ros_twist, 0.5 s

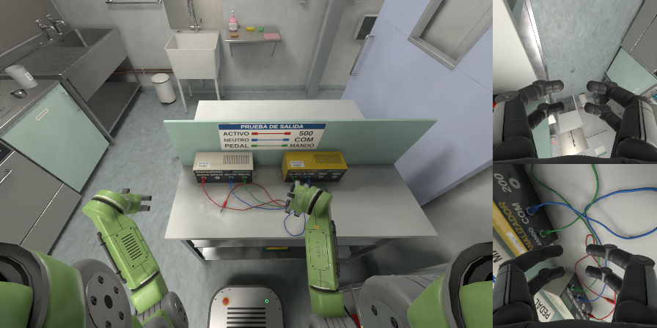R 471 -197 114, 52 0 -85, -80 33 -49, 30, tips 18 -23 130, 18 23 130, -18 23 131, -18 -23 131. L 430 429 159, 48 30 -82, -8 95 30, 30, tips 18 23 131, 18 -23 130, -18 -23 131, -18 23 131. Base. Head 0 52. Camera 106 1 807, 61 0 -79, 0 -100 0

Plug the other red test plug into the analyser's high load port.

right_twist: {linear: {x: 0.018, y: 0.129, z: -0.026}, angular: {x: -0.20, y: 0.16, z: 0.65}}
right_gripper: {position: 0.030}
right_thumb: {thumb_x: 0.000, thumb_y: 0.000, thumb_z: 0.000}
right_index: {index_x: 0.000, index_y: 0.000, index_z: 0.000}
right_middle: {middle_x: 0.000, middle_y: 0.000, middle_z: 0.000}
right_ring: {ring_x: 0.000, ring_y: 0.000, ring_z: 0.000}
left_twist: {linear: {x: -0.002, y: 0.003, z: -0.001}, angular: {x: 0.00, y: 0.00, z: 0.00}}
left_gripper: {position: 0.030}
left_thumb: {thumb_x: 0.000, thumb_y: 0.000, thumb_z: 0.000}
left_index: {index_x: 0.000, index_y: 0.000, index_z: 0.000}
left_middle: {middle_x: 0.000, middle_y: 0.000, middle_z: 0.000}
left_ring: {ring_x: 0.000, ring_y: 0.000, ring_z: 0.000}
cmd_vel: {linear: {x: 0.000, y: 0.000}, angular: {z: 0.000}}
head: {pan: 0.00, tilt: 0.00}
